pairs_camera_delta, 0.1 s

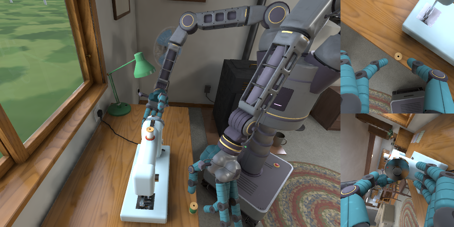R -79 22 968, -3 57 -82, -40 75 53, 123, tips 0 -78 232, 37 73 234, 0 73 234, -37 73 234. L 121 333 729, -37 88 30, -55 -47 69, 65, tips 0 49 232, 37 -160 211, 0 -45 235, -37 -160 210. Camera 768, 5 -82 -57

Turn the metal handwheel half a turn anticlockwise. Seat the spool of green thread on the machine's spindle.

R: position x=-1 y=+14 z=-19 rotation rx=+0.0 ry=+0.1 rz=+0.1 grip=-4 thumb thumb_x=+0 thumb_y=+1 thumb_z=+0 index index_x=+0 index_y=-4 index_z=+0 middle middle_x=+0 middle_y=-4 middle_z=+0 ring ring_x=+0 ring_y=-4 ring_z=+0 | L: position x=-14 y=+25 z=+10 rotation rx=-0.3 ry=+0.2 rz=+0.5 grip=-11 thumb thumb_x=+0 thumb_y=-3 thumb_z=-1 index index_x=+0 index_y=-4 index_z=-4 middle middle_x=+0 middle_y=+4 middle_z=-1 ring ring_x=+0 ring_y=-4 ring_z=-4
